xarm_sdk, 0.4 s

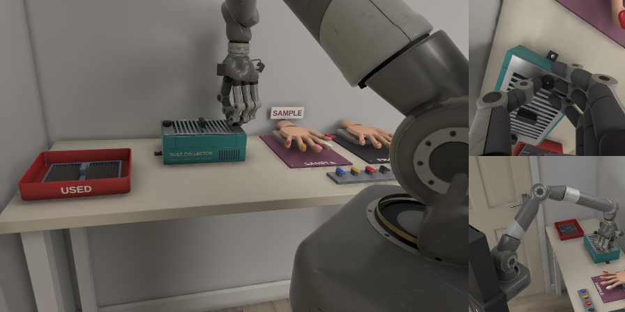R 618 -278 107, 0 0 -100, -99 17 0, 20, tips 0 -20 174, 30 14 175, 0 23 178, -30 14 175. Base. Camera 31 415 347, 60 -71 -37, -75 -66 6
arm.set_servo_cartesian([617.7, -277.9, 106.8, 180.0, -0.1, -99.7])
arm.set_gripper_position(109)
arm.move_thumb(0.0, -20.3, 173.9)
arm.move_index(30.3, 14.4, 175.3)
arm.move_middle(0.0, 22.5, 177.6)
arm.move_ring(-30.3, 14.3, 175.0)
base.move(0.0, 0.0, 0.0)

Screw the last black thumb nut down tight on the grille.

arm.set_servo_cartesian([615.8, -277.6, 106.9, 180.1, -0.1, -113.6])
arm.set_gripper_position(14)
arm.move_thumb(0.0, -4.9, 168.1)
arm.move_index(30.3, 9.6, 174.0)
arm.move_middle(0.0, 7.6, 173.6)
arm.move_ring(-30.3, 9.5, 174.5)
